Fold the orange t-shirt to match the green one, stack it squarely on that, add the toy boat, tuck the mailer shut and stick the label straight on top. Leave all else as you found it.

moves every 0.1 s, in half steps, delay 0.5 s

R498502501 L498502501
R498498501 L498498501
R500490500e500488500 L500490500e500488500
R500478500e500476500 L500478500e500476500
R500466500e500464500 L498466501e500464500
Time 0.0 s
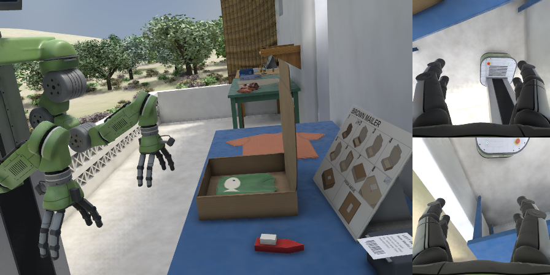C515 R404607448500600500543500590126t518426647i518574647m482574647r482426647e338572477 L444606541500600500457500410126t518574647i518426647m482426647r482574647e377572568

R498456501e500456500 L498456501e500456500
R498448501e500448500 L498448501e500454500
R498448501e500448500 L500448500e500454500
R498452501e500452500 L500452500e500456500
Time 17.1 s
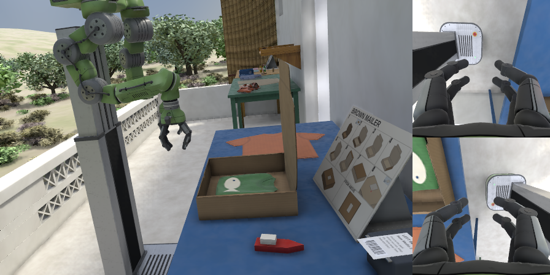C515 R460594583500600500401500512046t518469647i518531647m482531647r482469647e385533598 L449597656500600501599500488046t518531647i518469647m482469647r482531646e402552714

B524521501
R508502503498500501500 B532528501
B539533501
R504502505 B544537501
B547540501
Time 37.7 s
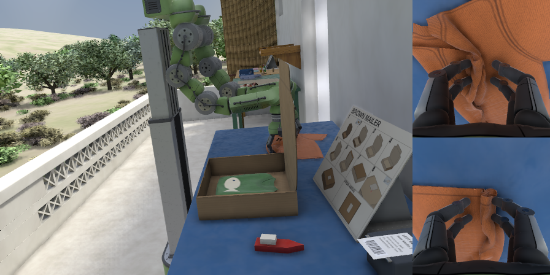C515 R569629627500600500401500511037t519473646i518526647m482527647r482474647e493565640 L593629689500600500580500440036t518526646i518474647m482475646r482526646e524568724

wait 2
R500502500501500497500 L498502501497500497500
R502502499500500491500 L496502502495500494500
R502502499498500486500 L496504502493500490500
R502502499498500486500 L496504502492500488500
R503502501500500489500 L499504503493500490500
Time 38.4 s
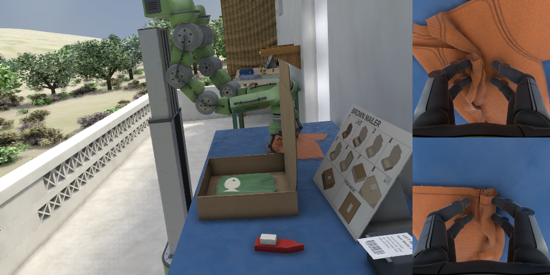C515 R569629627500600500401500511037t519473646i518526647m482527647r482474647e493565640 L593629688500600500580500440036t518526646i518474647m482474646r482526646e525567723

L498504501m500500501
Li500500501
Rm500499499
Ri500499500 Lm500501500
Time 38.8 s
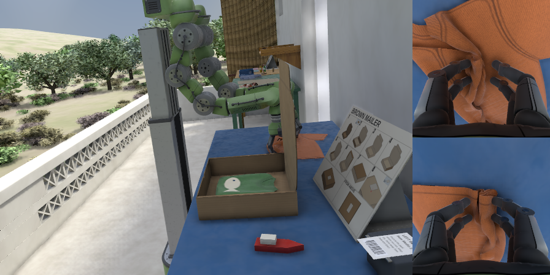C515 R570629627507600499401507511037t519473646i518526647m482527647r482474647e491566640 L593629688505600496579494440036t518526646i518474646m482474646r482526646e522569725

R498502501
hold
hold
hold
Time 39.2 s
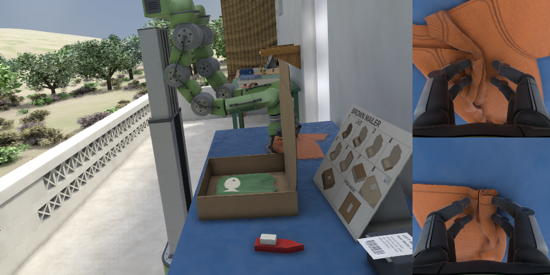C515 R571629627510599499401510511037t519473646i518526647m482527647r482474647e489566641 L593628688508599494579490440036t518526646i518474647m482474647r482526646e519570726

R500504500 L500506500
R500506500
R500506500 Li500500499
hold
Ri500501500m500500501
hold
Li500500501
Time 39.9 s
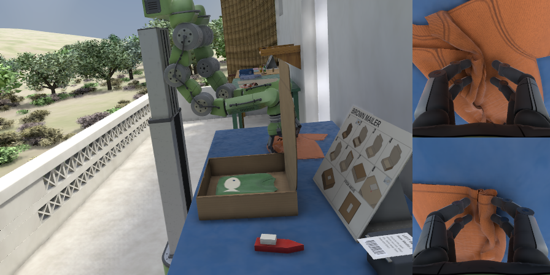C515 R571629627510599499401510511036t519473646i518526647m482526646r482474647e489566641 L593628688508599494579490440036t518526646i518474647m482474647r482526646e519570726

R496506500 L497506503
R492506501 L494506505
R486504502i500501501 L488506508
R479504503 L483506512m500499501
R475504502m500502500 L481504515m500498501
R473502503 L479504516i500497501m500497501
R473502503i500499500m500504501 L479506516i500496501m500496501
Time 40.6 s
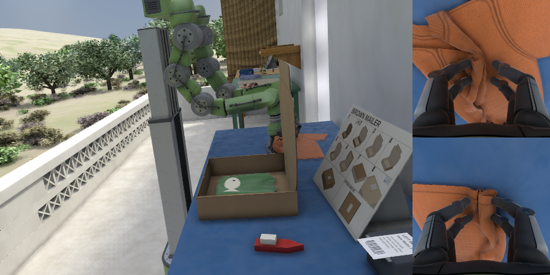C515 R570629627510599499401510511036t519473646i518525646m482525647r482474647e488566641 L593629688508599494579490440035t518526646i518475646m482475646r482526646e519570727

R475502502 L479506516
R477504502 L479506516i500496501m500495501
R477502503m500502500 L479506516i500496501
R476502504 L481506515m500495501
